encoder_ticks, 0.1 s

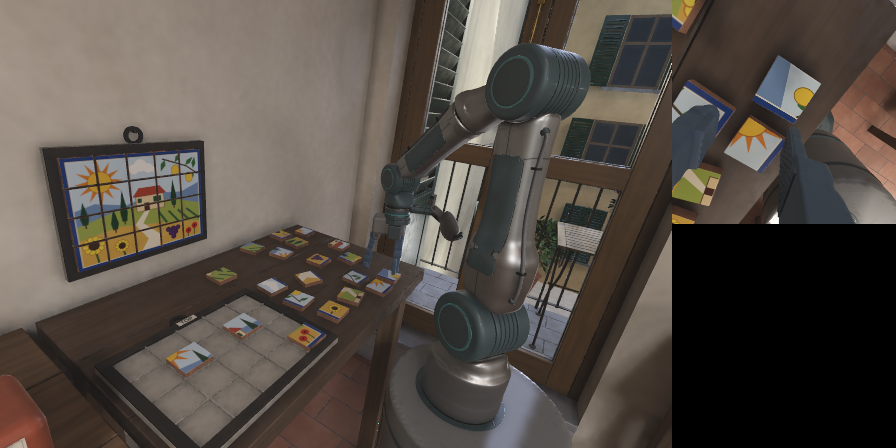R joints 37 -2 133 -4 52 -141, 275 -202 915, -8 0 -100, -96 -27 8, 61. Torso joints 46. Base. Camera 27 609 1332, 44 -83 -35, -86 -50 10
2473,2021,3566,2008,2643,447,61,46,0,0,2048

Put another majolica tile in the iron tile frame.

2525,2047,3552,1999,2631,527,61,46,0,0,2048
